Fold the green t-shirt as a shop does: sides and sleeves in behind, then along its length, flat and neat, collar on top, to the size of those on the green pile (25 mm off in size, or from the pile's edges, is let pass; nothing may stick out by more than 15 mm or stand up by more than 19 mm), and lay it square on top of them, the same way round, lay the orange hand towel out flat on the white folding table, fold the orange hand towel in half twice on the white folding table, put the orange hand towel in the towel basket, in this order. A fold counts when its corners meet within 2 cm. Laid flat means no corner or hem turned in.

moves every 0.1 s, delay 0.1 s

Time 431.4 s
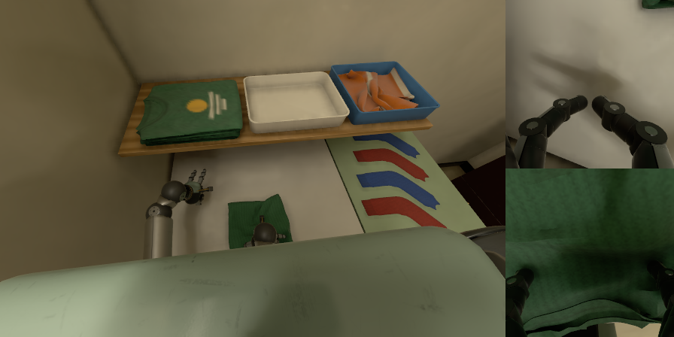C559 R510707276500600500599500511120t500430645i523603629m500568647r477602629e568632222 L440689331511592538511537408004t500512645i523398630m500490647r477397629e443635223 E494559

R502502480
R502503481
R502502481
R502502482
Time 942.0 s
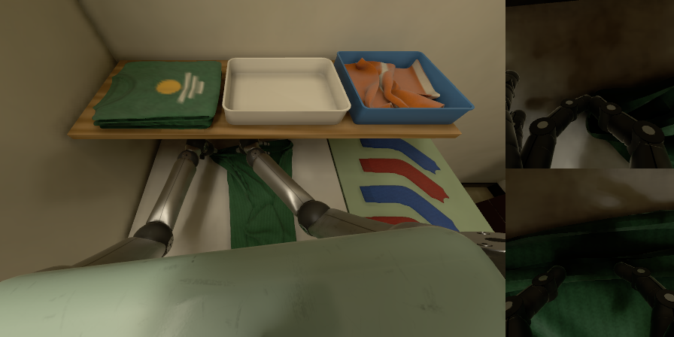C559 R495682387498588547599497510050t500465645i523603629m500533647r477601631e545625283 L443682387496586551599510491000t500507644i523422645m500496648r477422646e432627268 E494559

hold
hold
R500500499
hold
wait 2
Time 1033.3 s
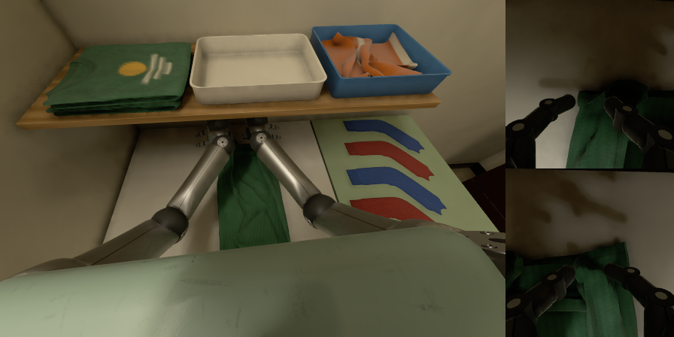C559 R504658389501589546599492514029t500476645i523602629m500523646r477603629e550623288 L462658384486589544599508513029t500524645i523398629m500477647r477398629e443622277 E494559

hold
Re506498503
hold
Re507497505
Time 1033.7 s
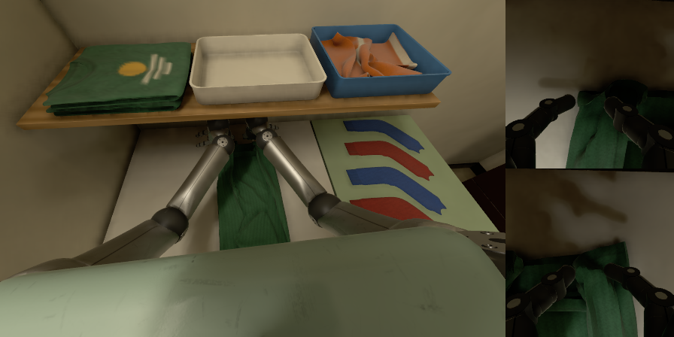C559 R504658389501589546599492514029t500476645i523602629m500523646r477603629e553623289 L462658384486588545599509513029t500524645i523398629m500477647r477398629e443622277 E494559

R500499498500499500500t500499500m500501500
R501499498500495501500 L497499499500501500500
R499500496500492501500 L495499499
R499501494501491501500m500501500 L494499499500501500500
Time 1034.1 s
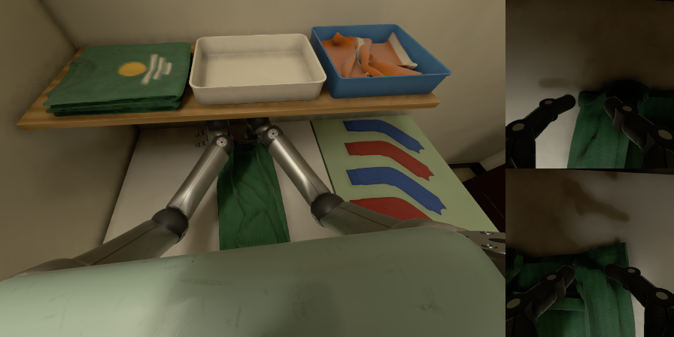C559 R504658388498589546598492519030t500475645i523602629m500523647r477603629e554623289 L461658384487589545599508513029t500524645i523398629m500477647r477398629e442622277 E494559

R499500495501491501500 L495500499501502500500
R499501495501491501500 L495500499
R498500495501490501500 L494500499500501499500
R498501494501490501500e496504493 L493499500500502499500
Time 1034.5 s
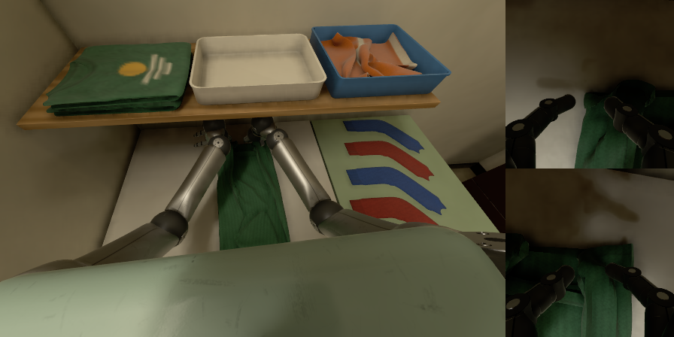C559 R503659386490588547594493534031t500475645i523602629m500524647r477603629e553626283 L459658384488588545599508511029t500524645i523398629m500477647r477398629e442623275 E494559

R498501494501489501500e495503493 L494499500
R498501494501489502500e492503493 L494499499501502500500
R498501494501488502500 L493499499
R497501494501488501500 L492500499500502500500
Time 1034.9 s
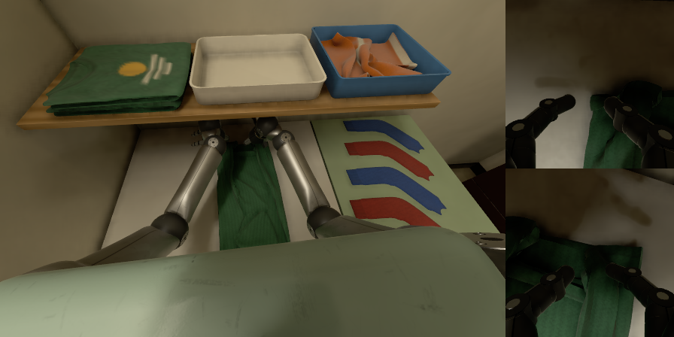C559 R502659384480587545587494549031t500475645i523602629m500524647r477603629e550628279 L456658384490588546599507508029t500524645i523398629m500477647r477398629e442624274 E494559

R497501494501488501500 L492499500500502500500
R496501495500488501500 L493500499500502500500
R496502494500487501500 L493499499501502500500
R496502494500487501500 L493499499501502500500
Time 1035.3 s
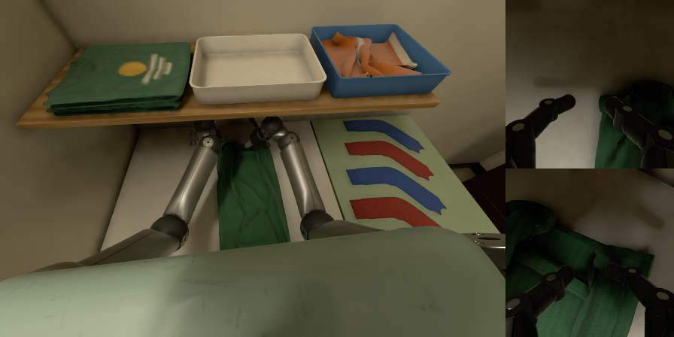C559 R500660382471586541576495564032t500475645i523602629m500524647r477603629e544628277 L453658384491588547600507505029t500524645i523398629m500477647r477398629e443625272 E494559

R496502494500488501500 L493500499500502500500
R495501495500488501500 L493500500500502500500
R495502495500488501500e494495508 L493499500500502500500
R495501495500489501500e499495511 L494499499500502500500
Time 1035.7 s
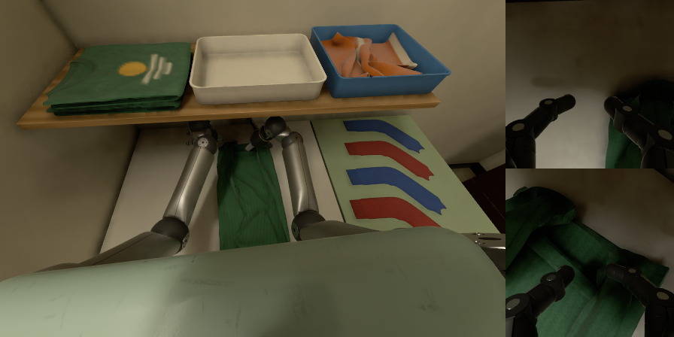C559 R497662380462586535563496577032t500475645i523602629m500524647r477603629e539627278 L450658384493588547600507501029t500524645i523398629m500477647r477398629e443625271 E494559

R496502495500490501500e502495513 L494499499500502500500
R495502495500490501500e501495512 L494499499500502500500
R495501496500490501500e499494511 L494499499500502500500
R495501496500490501500 L495500499500502500500
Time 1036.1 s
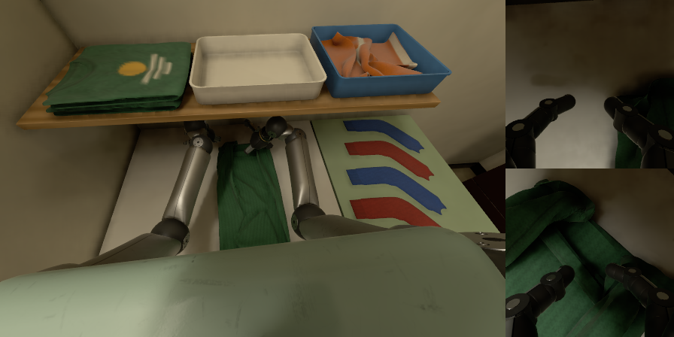C559 R496663378457585530552496585032t500475645i523602629m500524647r477603629e539625281 L447658384494588547600507499029t500524645i523398629m500477647r477398629e443626271 E494559

R495501496500491500500 L495500499500502500500
R495501496500491500500 L496499499
R496501496500493501500 L496499500501501500500
R498500497500496501500
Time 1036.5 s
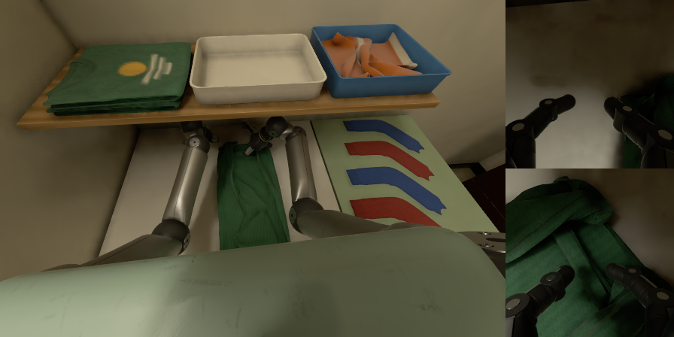C559 R493664377453585524540496591032t500475645i523602629m500524647r477603629e538623284 L445659384495588547600507496029t500524645i523398629m500477647r477398629e444626270 E494559

hold
R500499499 L500498498500500500500
hold
hold
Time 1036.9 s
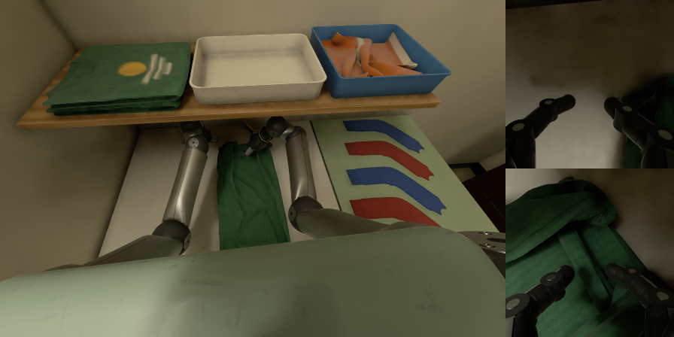C559 R493664376452585523539497592032t500475645i523602629m500524647r477603629e537622285 L445658384496588547600507496029t500524645i523398629m500477647r477398629e444626270 E494559

R501501500
R501503500
R500505500
R500506499
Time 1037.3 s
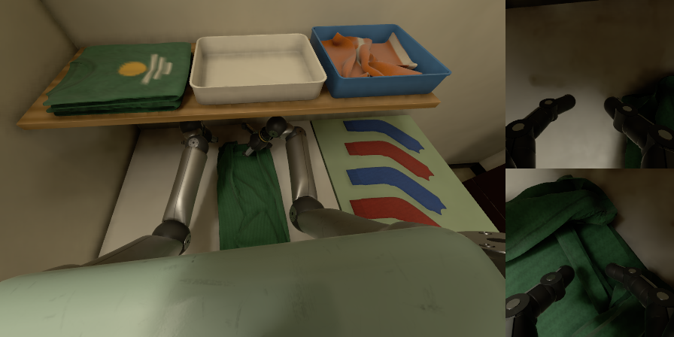C559 R493665377452585523539497592032t500475645i523602629m500524647r477603629e538623285 L445659384496588547600507496029t500524645i523398629m500477647r477398629e444626270 E494559

R501506499
R501506499
R500506500
R500506499500500500500
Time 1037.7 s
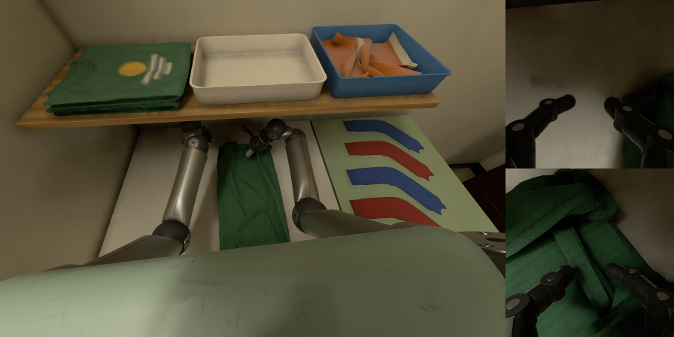C559 R493668377452585523539497592032t500475645i523602629m500524647r477603629e540623285 L445659384496588547600507496029t500524645i523398629m500477647r477398629e444626270 E494559

R500505499
R500504499
hold
hold
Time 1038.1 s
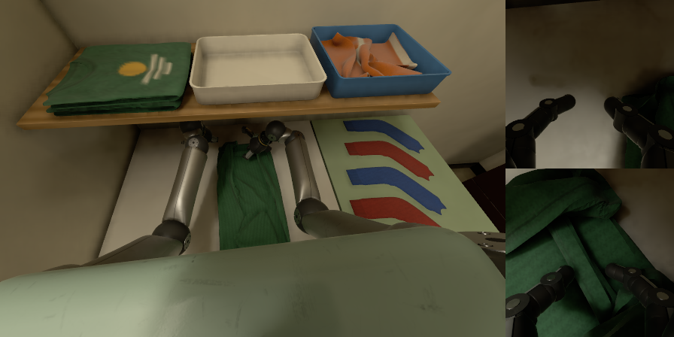C559 R493671377452585523539497592032t500475645i523602629m500524647r477603629e542624284 L445659384496588547600507496029t500524645i523398629m500477647r477398629e444626270 E494559

hold
Rt500504500m500497500
R500499498t500505500m500495500
R499499497501500499500t500505500
Rt500505500m500495500
R500500497t500505500m500495500
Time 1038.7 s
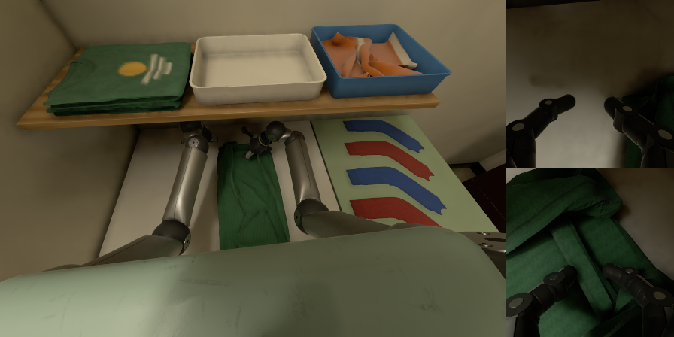C559 R493671376452585523539496592024t500478645i523602629m500520647r477603629e542624284 L445659384496588547600507496029t500524645i523398629m500477647r477398629e444626270 E494559

Rt500505500m500495500
R500499498501500500500t500505500m500495500
R499498498t500505500m500495500
R499499497t500505500m500495500
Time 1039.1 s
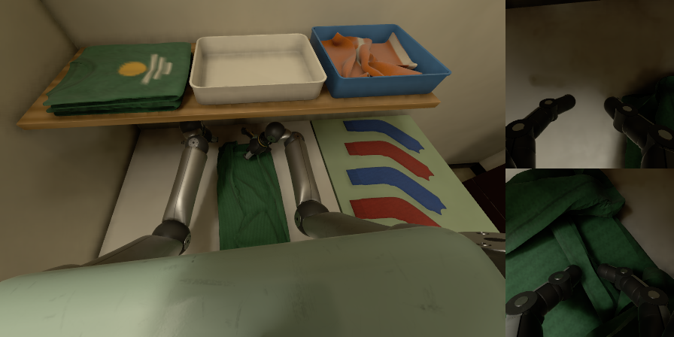C559 R493671376453585524539495592014t500484645i523602629m500515647r477603629e542625283 L445659384496588547600507496029t500524645i523398629m500477647r477398629e444626270 E494559

R499499497501500500500t500505500m500495500
R500499498501500499500t500505500m500495500
R500499498t500505500m500495500
Rt500505500m500494500
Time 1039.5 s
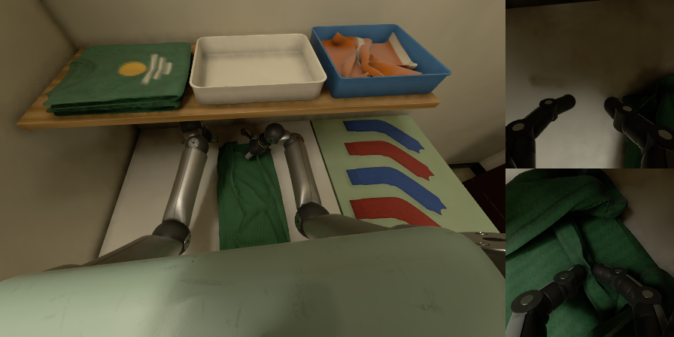C559 R492671375453585525539494592004t500489645i523602629m500510647r477603629e542625282 L445659384496588547600507496029t500524645i523398629m500477647r477398629e444626270 E494559

Rt500505500m500494500
Rt500506499m500493499
Rt500507499m500492498
Rt500509496i500499501m500485493r500499501
Rt500522488i500495504m500467480r500497503
Rt500532478i500494505m500453463r500494505
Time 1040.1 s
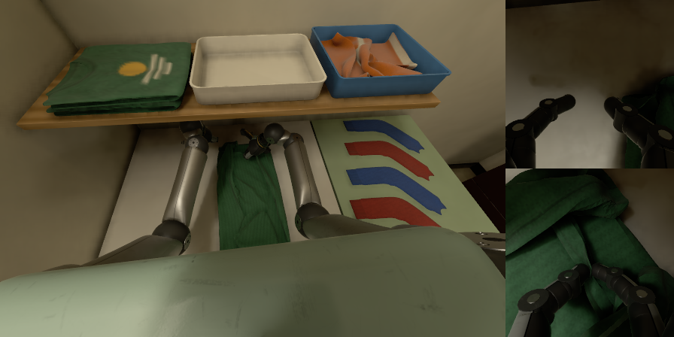C559 R492671375454585525539494592000t500491646i523602630m500508648r477602629e542626282 L445659384496588547600507496029t500524645i523398629m500477647r477398629e444626270 E494559

Rt500535475i500494505m500451458r500492506
Rt500534476i500494505m500451459r500493505
Ri500494505r500494505 L500500500
Ri500493505r500493504
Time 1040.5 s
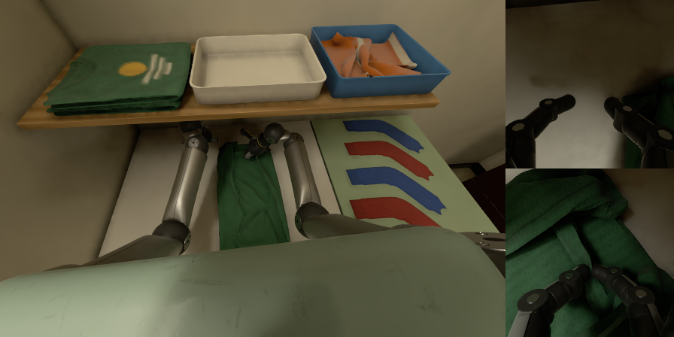C559 R492671375454585525538494592000t500493645i523596635m500507648r477595635e542625282 L445658384496588547600507496029t500524645i523398629m500477647r477398629e444626270 E494559

Ri500494504r500493504
Rt500532478i500497502r500496503
Ri500496502
Ri500496502
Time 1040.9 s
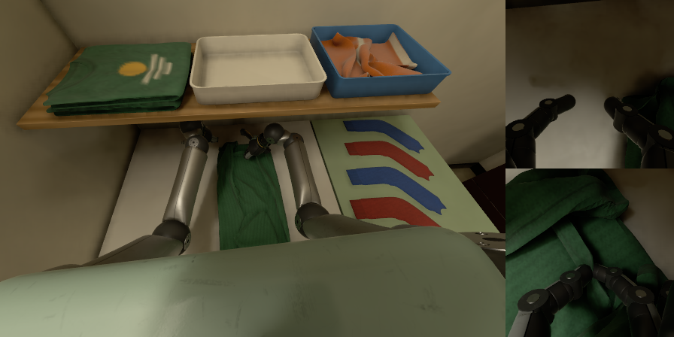C559 R492671375454585525538494592000t500494644i523589640m500507648r477586642e542625282 L445659385496588547600507496029t500524645i523398629m500477647r477398629e444626270 E494559

hold
Ri500496502
Ri500496502
R500497500501500500500i500496502
R500494501i500496502
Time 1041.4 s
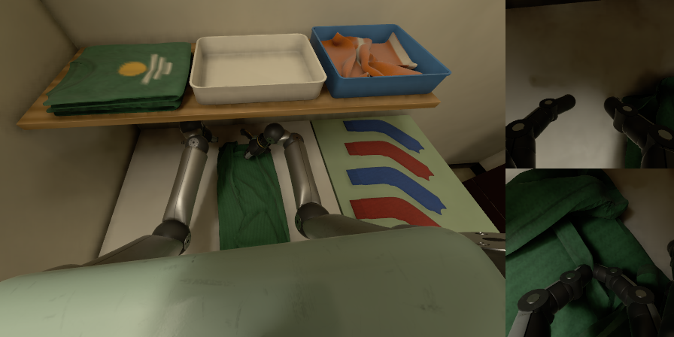C559 R492671375454585525538494592000t500494644i523583643m500507648r477589640e542625282 L445659384496588547600507496029t500524645i523398629m500477647r477398629e444626270 E494559

R500492501
R499491502500500501500i500497501
R499491504500501501500
R499492505
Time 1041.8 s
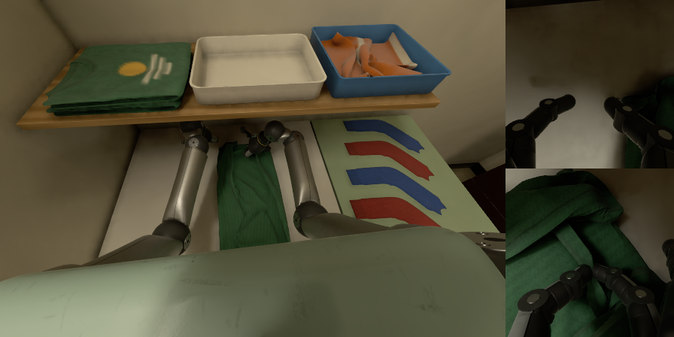C559 R492667377453584526539494592000t500494644i523578645m500507648r477589640e541624283 L445659384496588547600507496029t500524645i523398629m500477647r477398629e444626270 E494559

R499493506500502500500i500499500
R499494506
R499494506501501500500
R499495505501502500500
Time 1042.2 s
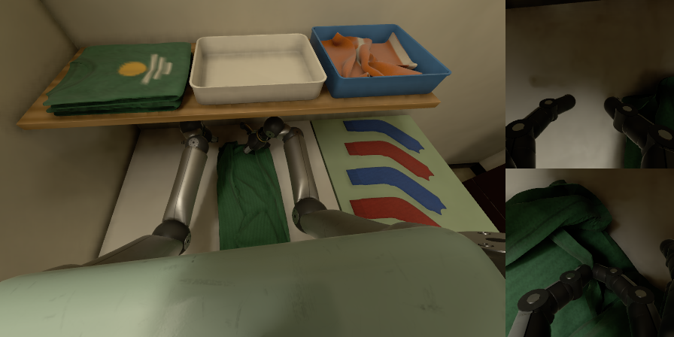C559 R491665380454584527541493591000t500494644i523577645m500507648r477589640e540623285 L445659384496588547600507496029t500524645i523398629m500477647r477398629e444626270 E494559

R500497503
hold
hold
R500497501
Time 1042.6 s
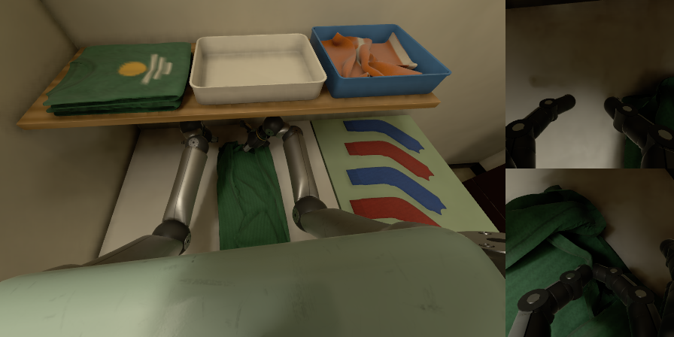C559 R491664381454584528542493590000t500494644i523577645m500507648r477589640e540623285 L445659384496588547600507496029t500524645i523398629m500477647r477398629e444626270 E494559

R500496504
R499495506
R499496506499500500500
R499496507
